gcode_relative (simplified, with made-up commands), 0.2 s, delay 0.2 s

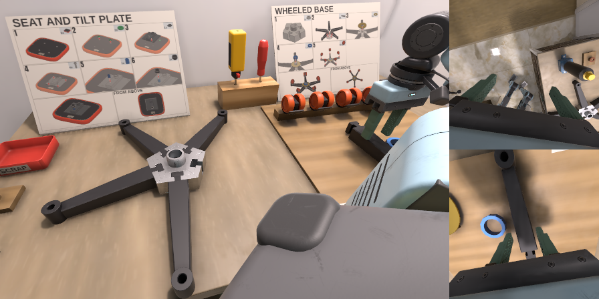R 176 -619 61, 0 1 -100, 60 80 1, 48. L 502 265 275, 0 0 -100, 44 -90 1, 110. Base. Head -52 40. Camera 207 -67 360, 47 -60 -65, -79 -62 0

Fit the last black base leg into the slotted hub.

T1 G91 G1 X0.0 Y-0.1 Z-7.4
